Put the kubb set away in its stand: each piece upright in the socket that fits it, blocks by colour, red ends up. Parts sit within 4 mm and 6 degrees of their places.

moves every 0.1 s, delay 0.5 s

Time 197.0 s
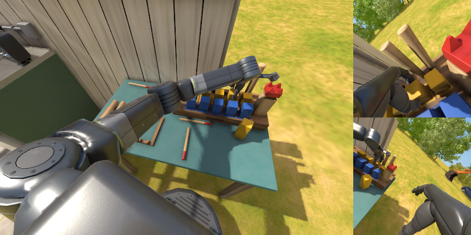C553 R620569272504598517527483595096t515488623i523606624m506606625r490540567l479539560e621552167 L568618373499600499473499404043t514483625i524425625m506425626r490457556l478458550e485578330 E531550

L505498448500510500500r500501505e503507496
L505499450499510500500t501500500l501501504e505505495
L504504461499508500500r500499503l500500502
L502509474500506500500r500500502
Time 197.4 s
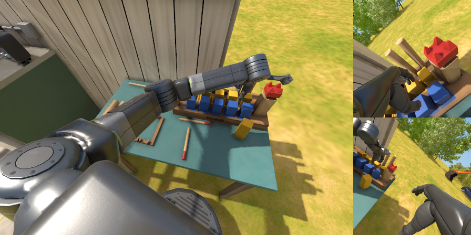C553 R620569272504598517527482595096t515488623i523606624m506606625r490540567l479539560e621552168 L570612356499600500461500408055t514488625i524418625m506418626r490459559l478460553e483582329 E531550

L500508486
hold
L499499500
hold
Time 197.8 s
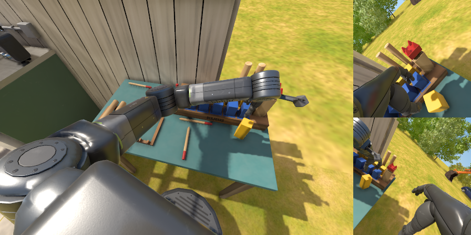C553 R620569272504598517527482595096t515488623i523606624m506606625r490540567l479539560e621552168 L573612336500600500448500414058t515490625i524417625m507417626r490460565l479461559e484585328 E531550

hold
hold
L499508500499501499500
L498518500
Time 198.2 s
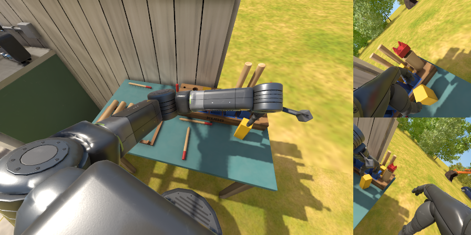C553 R620569272504598517527482595096t515488623i523606624m506606625r490540567l479539560e621552168 L573615331499600500445500416058t515490625i524417625m507417626r490460566l479461559e484586327 E531550

L498522500
L499519500
L499515500
L499511499
L499505500
hold
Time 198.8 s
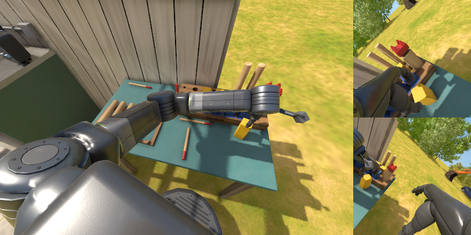C553 R620569272504598517527482595096t515488623i523606624m506606625r490540567l479539560e621552168 L573620331500600499445500417058t515490625i524417625m507417626r490460566l479461559e483589326 E531550

hold
hold
Lt500495500i500505500m500505500
hold
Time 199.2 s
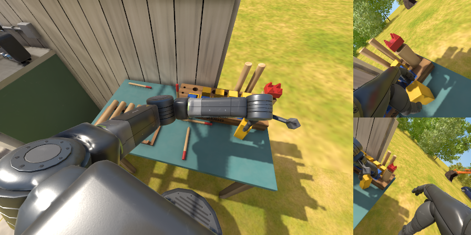C553 R620569272504598517527482595096t515488623i523606624m506606625r490540567l479539560e621552168 L573626331500600499445500417058t515490625i524417625m507417626r490460566l479461559e482592325 E531550

Li500505500m500506500
Lt500496500i500505500m500506500
Lt500496500i500505500m500506500
Lt500496500i500505500m500506500
Lt499500500i500505500m500501500
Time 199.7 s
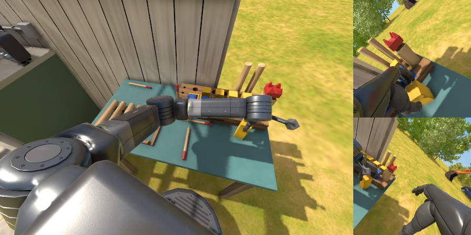C553 R620569272504598517527482595096t515488623i523606624m506606625r490540567l479539560e621552168 L573626331500600499445500417051t515487625i524421625m506420626r490460566l479461559e482592325 E531550

Lt500496499i500502500m500503499
Lt501486498i499505499m500506498r500499498l500500498
Lt502478496i499508498m499510497r500500497l501500497
L498492499t502477495i499509497m499511496
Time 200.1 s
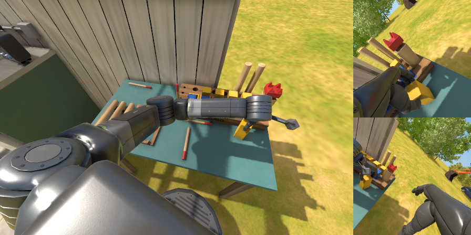C553 R620569272504598517527482595096t515488623i523606624m506606625r490540567l479539560e621552168 L573626331500600500445500417043t515484625i524426626m507426626r490460566l479461559e482592325 E531550

L499479500t502477495i499511498m499512496r500500497l501499497
L499464500t501477495r500500497e507482507
L499452500500498500500l500500498e511476508
L498446500500496500500r499500497l500500498e513473507
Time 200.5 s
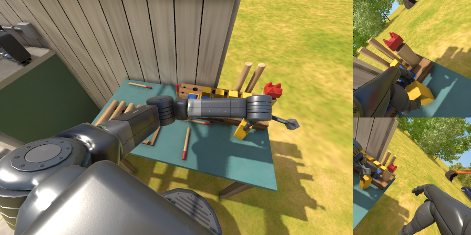C553 R620569272504598517527482595096t515488623i523606624m506606625r490540567l479539560e621552168 L573626331500600499445500417040t515482624i523427625m506427626r491460564l479461558e482592325 E531550

L497442501500496500500e512465509
L492445507500496500500e502454515
L482451517500495500500r500499498l500499498e489449520
L472462528500494500500e475456521
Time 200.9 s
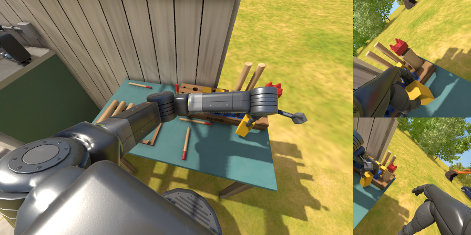C553 R620569272504598517527482595096t515488623i523606624m506606625r490540567l479539560e621552168 L573614331500600500445500416039t515482624i523427625m506427625r491460561l479460555e484586327 E531550

L465477535500495500500e468476517
L461488540500495500500r500499499l500499499
L459496541500496500500
L459499541500496500500
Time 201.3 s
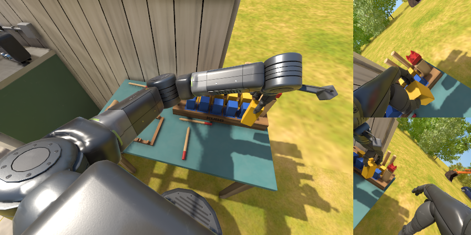C553 R620569272504598517527482595096t515488623i523606624m506606625r490540567l479539560e621552168 L570592334500600500451500413039t515482624i523427625m506427625r490460559l479460553e484569333 E531550

L459500541500496500500r500499499
L459499541500496500500e463498505
L459500541500496500500
L459500541501496500500
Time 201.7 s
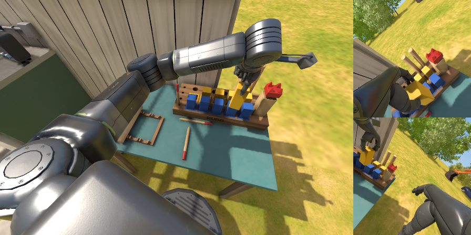C553 R620569272504598517527482595096t515488623i523606624m506606625r490540567l479539560e621552168 L555586350500600500457500410039t515482624i523427625m506427625r490459557l478459551e470563339 E531550

L459501541501495500500
L460507540500495500500
L463516537500495500500
L471529528500495500500
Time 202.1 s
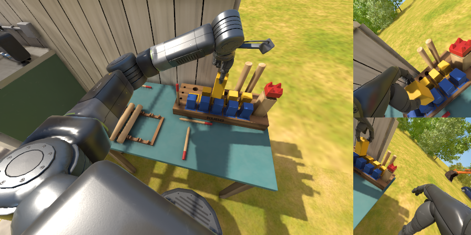C553 R620569272504598517527483595096t515488623i523606624m506606625r490540567l479539560e621552167 L539586367500600500462500407039t515482624i523427625m506427625r490458556l478458551e454563341 E531550

L483541516501495500500
L493545506
L499539500500498500500
L500525499
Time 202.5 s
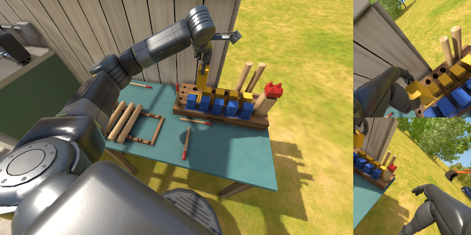C553 R620568272504598517527482595096t515488623i523606624m506606625r490540567l479539560e621552167 L524590383500600500469500405039t515482624i523427625m506427625r490458556l478458551e442565340 E531550

L500511499500499500500
hold
L499499499
hold
